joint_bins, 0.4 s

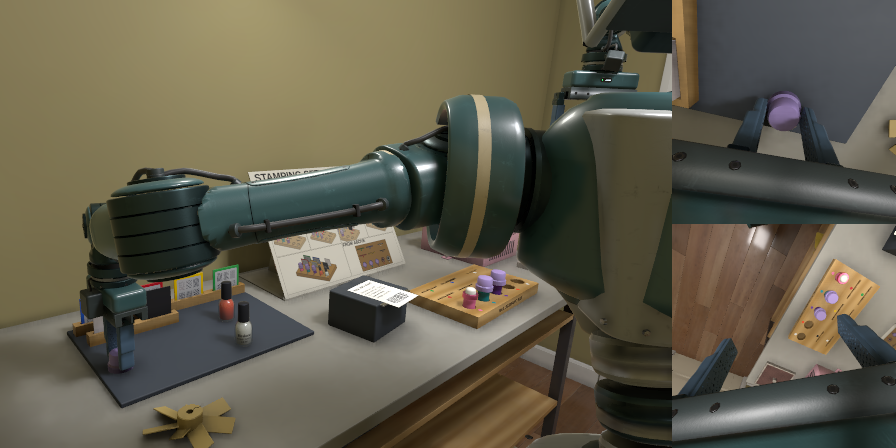R joints 132 23 -101 89 -52 97 -115, 411 -69 379, 0 0 -100, 0 100 0, 110. L joints 103 123 -113 85 -96 78 -75, 130 689 30, 0 0 -100, -64 -77 0, 37. Torso joints 371. Base. Camera -482 317 414, 97 8 -24, 9 -99 5

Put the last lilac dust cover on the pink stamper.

128 128 128 128 128 128 128 255 127 131 139 136 126 139 132 75 128 128 128 128
